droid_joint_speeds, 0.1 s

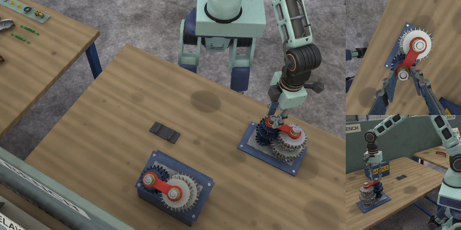R joints -10 29 11 95 -6 57 -84, 520 156 188, 0 0 -100, 96 29 0, 37. Torso joints 380. Base. Camera 1111 -132 1131, -52 -3 -85, -6 100 0

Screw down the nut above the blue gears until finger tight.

[0.23, 0.01, 0.30, 0.01, -0.18, 0.02, -1.27, 0.73, 0.000, 0.000, 0.000, 0.00]
